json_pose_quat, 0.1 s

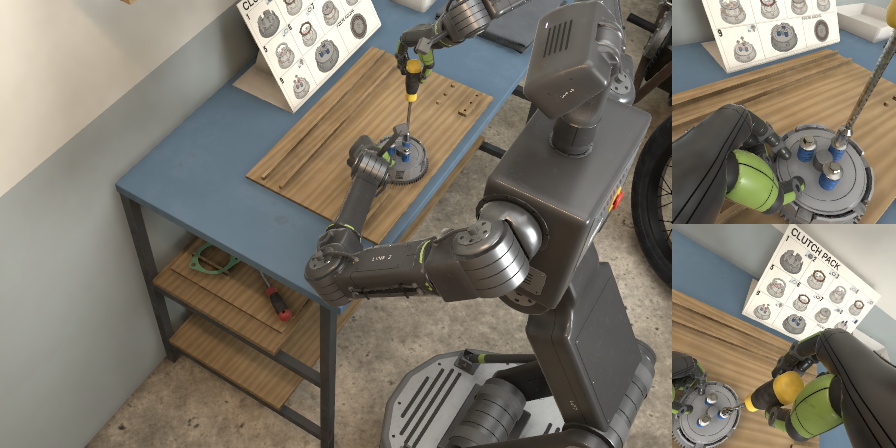R 424 -244 275, 1 0 -100, 97 -25 1, 26, tips 14 25 124, 24 66 126, 6 66 125, -10 40 60, -21 39 54. L 442 -182 57, -21 -61 -76, -94 33 0, 11, tips 18 -28 124, 17 -64 125, 7 -44 73, -10 -41 65, -21 -39 59. Base. Camera -167 980 1434, 34 -53 -78, -84 -55 1
{"right": {"position": [0.424, -0.244, 0.275], "rotation": [0.005, 0.790, 0.614, 0.005], "gripper": 0.026, "thumb": [0.014, 0.025, 0.124], "index": [0.024, 0.066, 0.126], "middle": [0.006, 0.066, 0.125], "ring": [-0.010, 0.040, 0.060], "little": [-0.021, 0.039, 0.054]}, "left": {"position": [0.442, -0.182, 0.057], "rotation": [0.280, 0.542, -0.766, 0.201], "gripper": 0.011, "thumb": [0.018, -0.028, 0.124], "index": [0.017, -0.064, 0.125], "middle": [0.007, -0.044, 0.073], "ring": [-0.010, -0.041, 0.065], "little": [-0.021, -0.039, 0.059]}, "base": [0.000, 0.000, 0.000]}

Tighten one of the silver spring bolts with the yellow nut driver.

{"right": {"position": [0.425, -0.244, 0.275], "rotation": [0.002, 0.913, 0.408, 0.002], "gripper": 0.011, "thumb": [0.016, 0.041, 0.120], "index": [0.023, 0.057, 0.124], "middle": [0.006, 0.059, 0.123], "ring": [-0.010, 0.040, 0.058], "little": [-0.021, 0.039, 0.053]}, "left": {"position": [0.441, -0.180, 0.049], "rotation": [0.279, 0.546, -0.766, 0.194], "gripper": 0.013, "thumb": [0.016, -0.027, 0.124], "index": [0.016, -0.066, 0.125], "middle": [0.007, -0.044, 0.072], "ring": [-0.010, -0.041, 0.064], "little": [-0.021, -0.039, 0.058]}}
